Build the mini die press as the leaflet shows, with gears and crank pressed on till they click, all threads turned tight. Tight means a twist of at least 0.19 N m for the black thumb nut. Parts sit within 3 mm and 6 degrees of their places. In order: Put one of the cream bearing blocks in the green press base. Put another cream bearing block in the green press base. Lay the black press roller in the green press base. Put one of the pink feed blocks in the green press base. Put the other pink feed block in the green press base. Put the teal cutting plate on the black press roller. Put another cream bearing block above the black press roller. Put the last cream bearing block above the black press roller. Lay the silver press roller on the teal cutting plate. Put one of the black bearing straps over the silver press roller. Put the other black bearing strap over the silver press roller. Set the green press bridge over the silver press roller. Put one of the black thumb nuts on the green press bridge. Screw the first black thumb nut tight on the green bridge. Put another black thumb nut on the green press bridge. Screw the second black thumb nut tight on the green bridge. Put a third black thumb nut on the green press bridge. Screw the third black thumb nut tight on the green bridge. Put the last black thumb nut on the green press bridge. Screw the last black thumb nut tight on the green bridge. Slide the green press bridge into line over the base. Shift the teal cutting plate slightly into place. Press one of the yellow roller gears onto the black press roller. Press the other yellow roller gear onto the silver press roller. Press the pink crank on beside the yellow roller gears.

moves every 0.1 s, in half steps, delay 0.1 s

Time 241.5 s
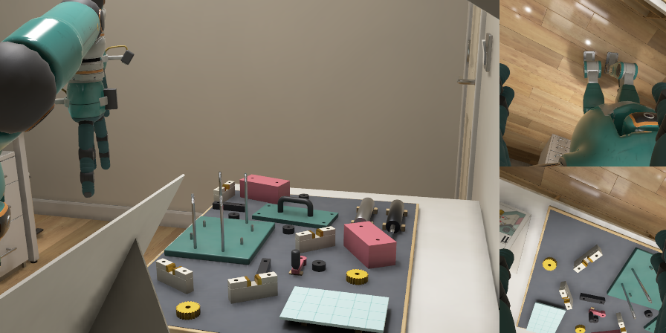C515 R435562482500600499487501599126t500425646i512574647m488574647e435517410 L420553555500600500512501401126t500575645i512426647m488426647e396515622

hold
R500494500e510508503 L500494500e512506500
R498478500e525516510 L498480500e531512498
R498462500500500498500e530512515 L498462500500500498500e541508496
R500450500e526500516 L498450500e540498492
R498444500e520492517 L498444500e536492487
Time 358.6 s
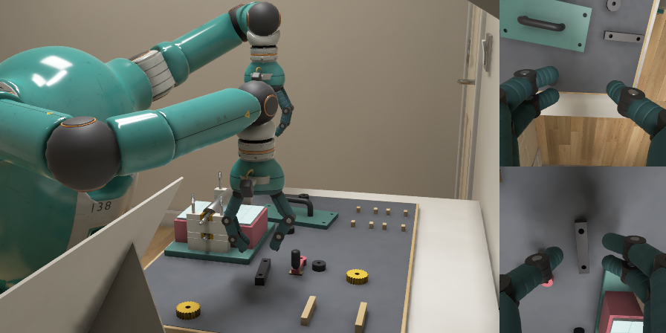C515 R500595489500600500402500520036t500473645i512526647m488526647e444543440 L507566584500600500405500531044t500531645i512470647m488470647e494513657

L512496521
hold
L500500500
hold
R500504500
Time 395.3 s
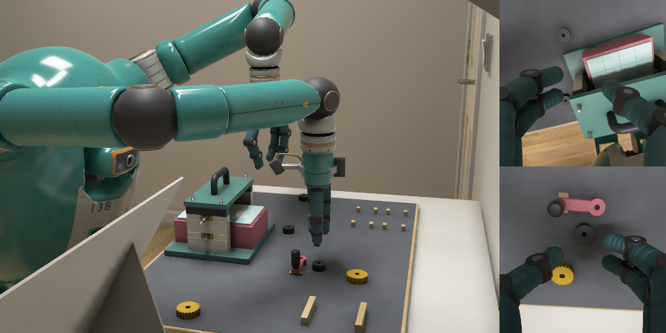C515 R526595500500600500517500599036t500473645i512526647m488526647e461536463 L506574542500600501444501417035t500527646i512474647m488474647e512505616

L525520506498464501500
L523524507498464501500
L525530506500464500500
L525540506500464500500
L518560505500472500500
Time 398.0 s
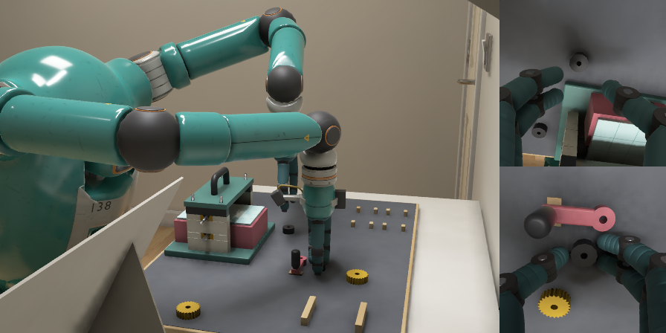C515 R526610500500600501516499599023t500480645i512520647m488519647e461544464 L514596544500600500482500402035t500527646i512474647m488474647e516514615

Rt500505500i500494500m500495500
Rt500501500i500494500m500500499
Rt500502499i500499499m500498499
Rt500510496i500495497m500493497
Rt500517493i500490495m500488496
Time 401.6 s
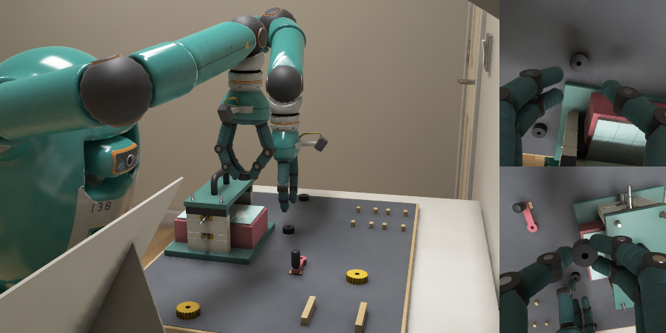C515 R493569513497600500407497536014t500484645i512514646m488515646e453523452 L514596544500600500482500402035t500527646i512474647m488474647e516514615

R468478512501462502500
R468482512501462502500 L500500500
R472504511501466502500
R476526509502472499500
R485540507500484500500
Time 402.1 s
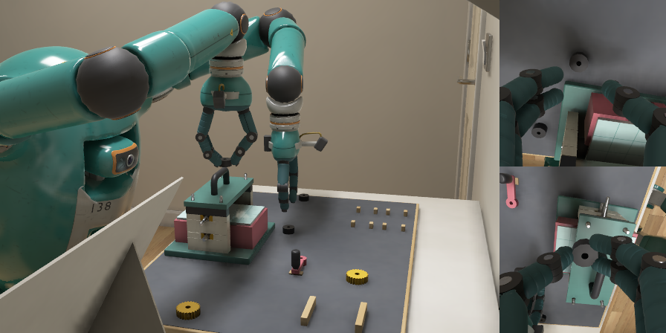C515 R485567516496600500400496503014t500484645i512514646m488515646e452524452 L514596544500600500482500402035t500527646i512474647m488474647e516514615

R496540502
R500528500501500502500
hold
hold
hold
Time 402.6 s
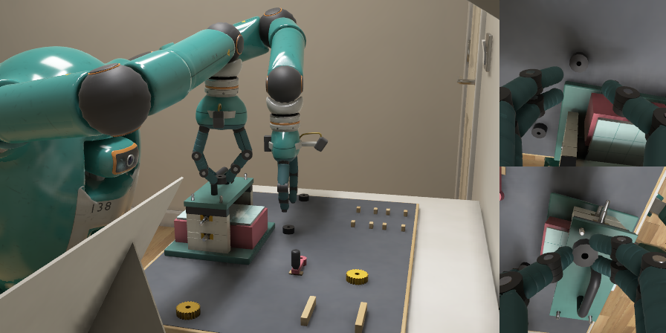C515 R483573516495600500400495499014t500484645i512514646m488515646e453528451 L514596544500600500482500402035t500527646i512474647m488474647e516514615

R500512491499500494500
R501526484498502492500
R500526487499502494500
R502520495e494502492
R500518500e499504498
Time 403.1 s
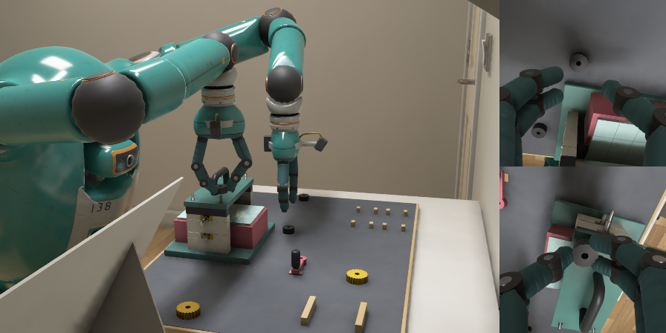C515 R484578514500600500400500500014t500484645i512514646m488515646e451530448 L514596544500600500482500402035t500527646i512474647m488474647e516514615

R500514500e498504496
R500510500e499504498
Re500502500
hold
hold
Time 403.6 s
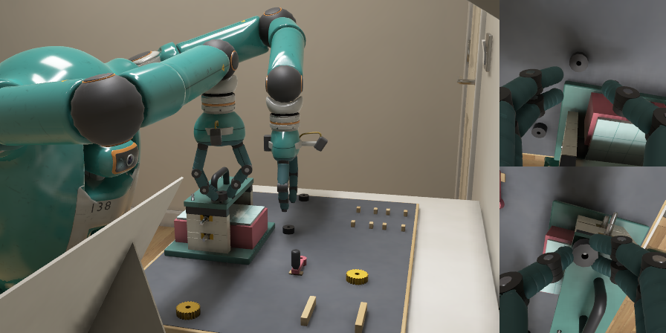C515 R484581514500600500400500499013t500484645i512514646m488515646e451531448 L514596544500600500482500402035t500527646i512474647m488474647e516514615

R500504500
R500508500500508500500
R500508500500546500500
R499502498500586500500
R499502498500608500500
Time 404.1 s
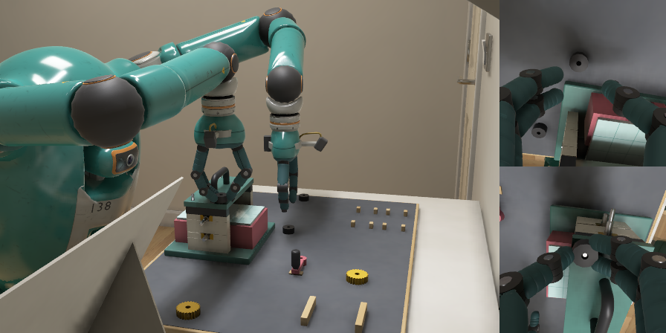C515 R484582514500600500405500531013t500484645i512514646m488515646e451531448 L514596544500600500482500402035t500527646i512474647m488474647e516514615

R500502500500614500500e498486501
R500502500500614500500
R500502500500614500500
R500502500500612500500e495482498
R500502500500612500500
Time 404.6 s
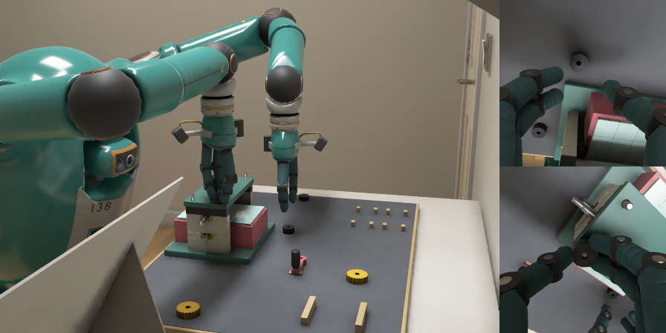C515 R483582514500600500469500595013t500484645i512514646m488515646e450528448 L514596544500600500482500402035t500527646i512474647m488474647e516514615

R502502499500612500500
R503502501500614500500
R503500501500614500500e500484504
R503500501500614500500
R503500501500614500500
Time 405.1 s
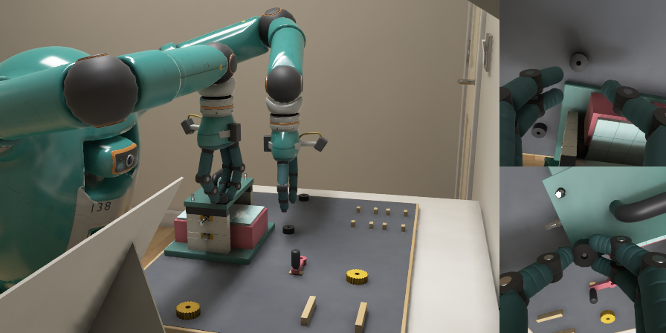C515 R483582514500600500574500568013t500484645i512514646m488515646e449523448 L514596544500600500482500402035t500527646i512474647m488474647e516515615

R504500498500612500500e497482503
R504500498500612500500
R504500498499614498500
R504500498500614500500e495478503
R504502498500614500500
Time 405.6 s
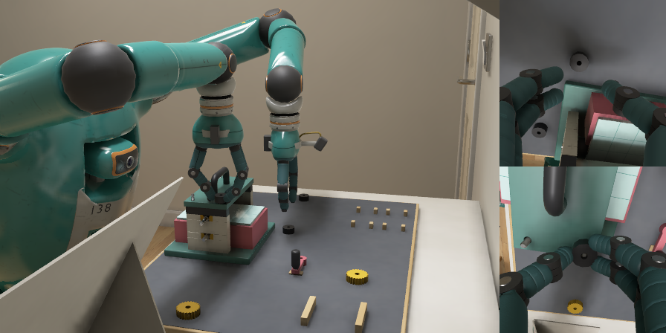C515 R483582515500600500596500471013t500483645i512513646m488514646e449519449 L514595544500600500482500402035t500527646i512474647m488474647e516515616

R504502498500614500500
R504500498500612500500
R504500498500612500500e495480504
R503500497500612500500
R503500497500614500500
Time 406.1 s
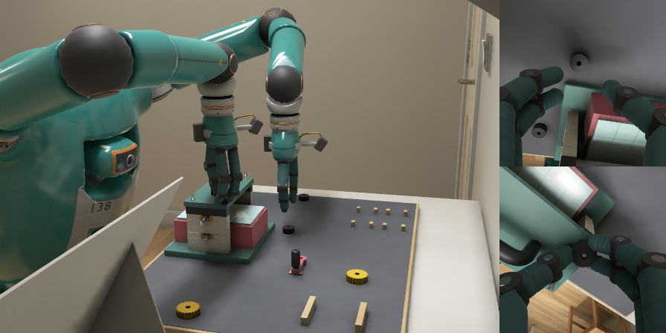C515 R483582515500600500534500406013t500483645i512513646m488514646e448515450 L514596544500600500482500402035t500527646i512474647m488474647e516514615

R503500497500606500500e494476507
R503500497500566500500
R501500497500526500500
hold
hold
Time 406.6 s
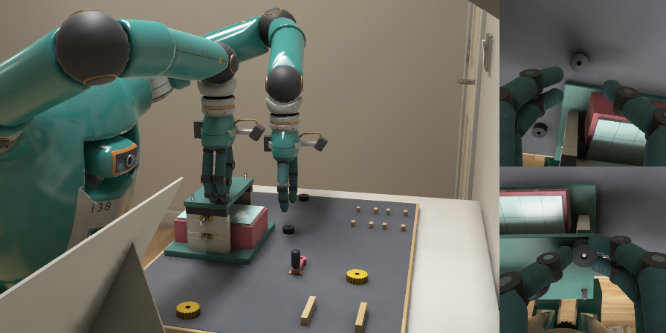C515 R483582515499600500473500404013t500483645i512513646m488514646e447511451 L514596544500600500482500402035t500527646i512474647m488474647e516514615

Rt500514494i500492497m500489496
Rt500505498i500497499m500496499
Rt500499500i500501500m500501500
Rt500498500i500502500m500502500
Rt500498500i500503500m500504500
Rt500498500i500503500
Ri500503500
hold
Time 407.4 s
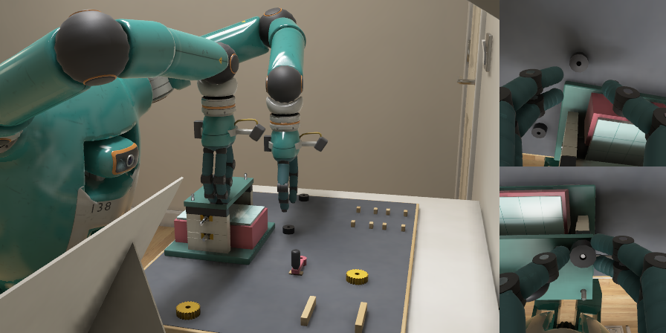C515 R484582514500600500473499404020t500479646i512516646m488518646e447511451 L514596544500600500482500402035t500527646i512474647m488474647e516514615

R501498502
R501490502i500502500m500501500
R499484503500492500500
R498488501499456498500i500502501
R498496501500416500500m500501500
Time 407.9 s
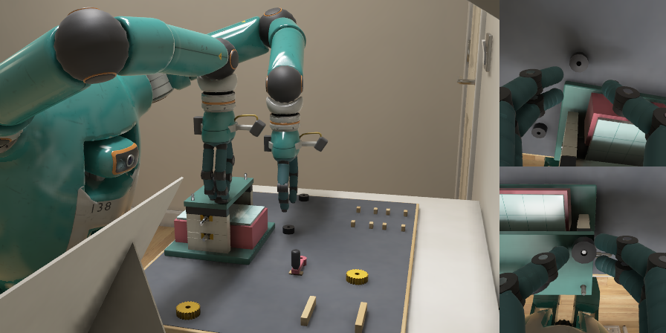C515 R483579515500600499486499401023t500479646i512519646m488519646e447510451 L514596544500600500482500402035t500527646i512474647m488474647e516514615

R498500501500396500500
R500500500500394500500e505518496
R497500499500394500500
R497500499500392500500
R499502498500392500500e505518496
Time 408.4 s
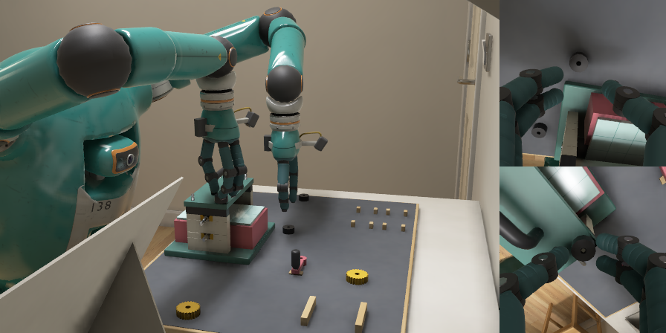C515 R483579515500600500574500433024t500479646i512520647m488520646e448516449 L514596544500600500482500402035t500527646i512474647m488474647e516514615

R499500498500392500500
R499500498500392500500
R499500498499394498500
R502500499500394500500e504514500
R501500497498392501500
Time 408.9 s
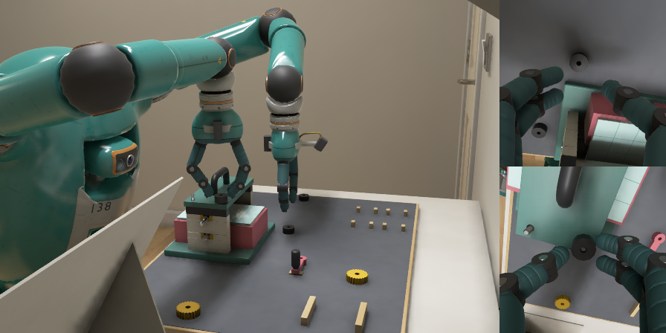C515 R483579514500600500599500516024t500479646i512520647m488520646e449520448 L514596544500600500482500402035t500527646i512474647m488474647e516514615

R502500499500392500500
R499500498500394500500e501512497
R501500497500394500500
R502500499499392498500
R503502501500392500500
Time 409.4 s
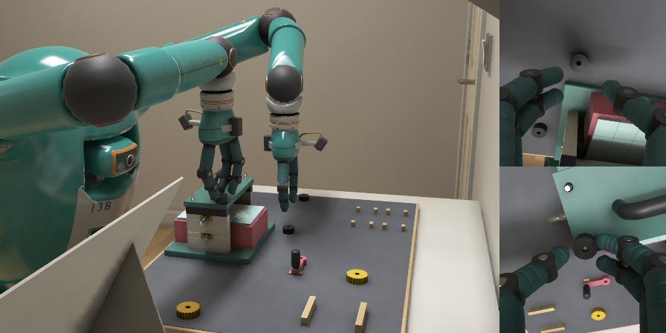C515 R483579514500600500532500595024t500479646i512520647m488520646e449525448 L514596544500600500482500402035t500527646i512474647m488474647e516514615

R503500501500392500500e505514502
R502500499500392500500
R500500500499392498500
R501500502499394498500e504510505
R501500502498394501500
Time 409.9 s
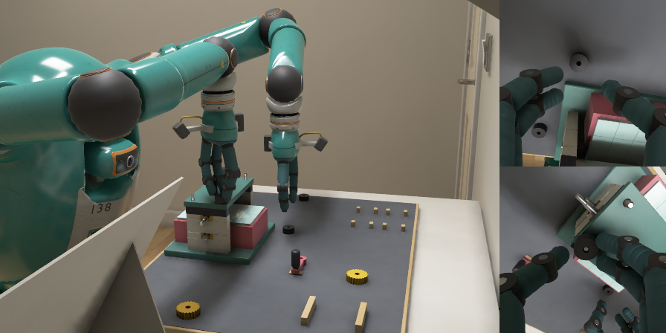C515 R484579514500600500446500584024t500479646i512520647m488520646e450528448 L514596544500600500482500402035t500527646i512474647m488474647e516515615

R503500501500392500500
R501502502500392500500e503510501
R501500502499394498500
R499500503499392498500
R499500503500392500500
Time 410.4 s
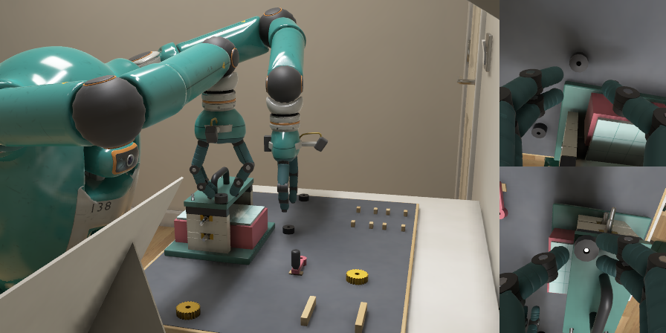C515 R484579514500600500400500491024t500479646i512520647m488520646e451532448 L514596544500600500482500402035t500527646i512474647m488474647e516514615

R499500503500392500500
R500500500498394501500e503506501
R498502501498400501500t500501500i500499500
R500508500500436500500m500499500
R500514500
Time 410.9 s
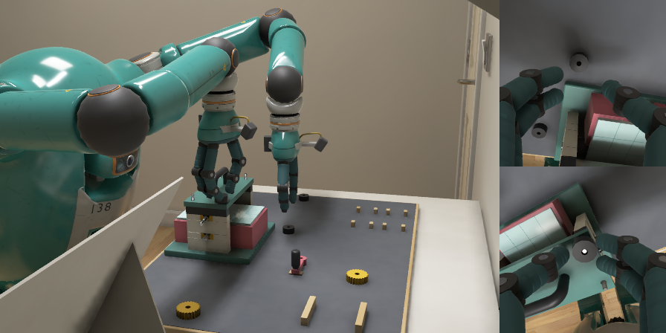C515 R484580515500600499442499418023t500479646i512520647m488520646e452535449 L514596544500600500482500402035t500527646i512474647m488474647e516514615

R500512500
R498506501500500500500
hold
R500500500t500504500i500495500m500496500
Rt500505500i500494500
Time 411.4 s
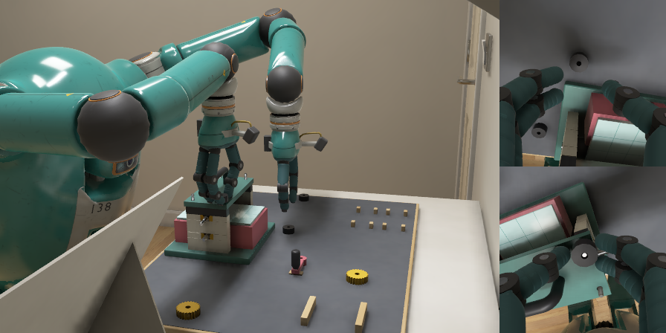C515 R484582515500600499444499417021t500480646i512519647m488519646e452536449 L514596544500600500482500402035t500527646i512474647m488474647e516514615

Rt500505500i500494500m500496500
Rt500501500i500499500m500499500
Rt500507497i500495498m500495498
Rt500513494i500490495m500490496
R500500500500508500500t500517492i500487494m500487495
R502500499500546500500t500516493
R502498499500588500500i500488496e497488499
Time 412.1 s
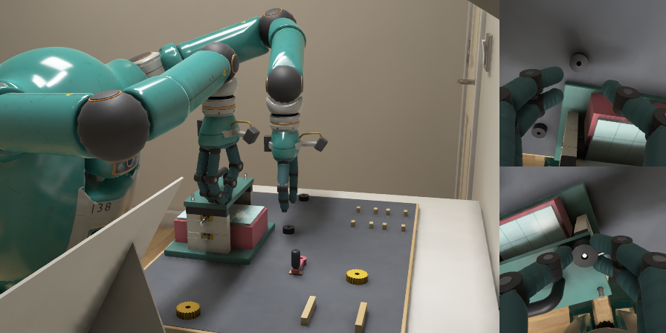C515 R484582515500600499438499421015t500484645i512514646m488517646e452536449 L514596544500600500482500402035t500527646i512474647m488474647e516514615

R502498499500608500500
R501498497500612500500
R501498497500612500500
R502498499500612500500e497484497
R502498499500612500500
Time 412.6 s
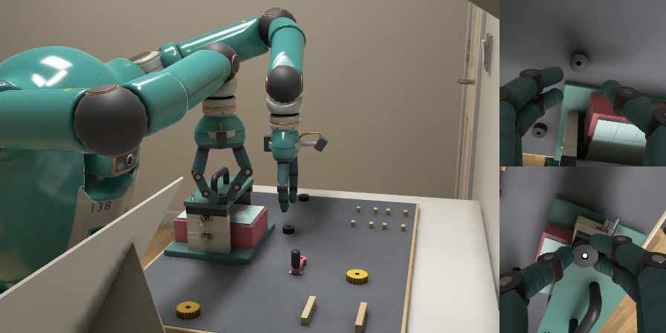C515 R484582514499600499400499498014t500484645i512514647m488517646e452534448 L514596544500600500482500402035t500527646i512474647m488474647e516514615

R501498497499612498500
R501498497499614498500
R502498499500612500500e497486497
R502498499502612499500
R502498499500612500500
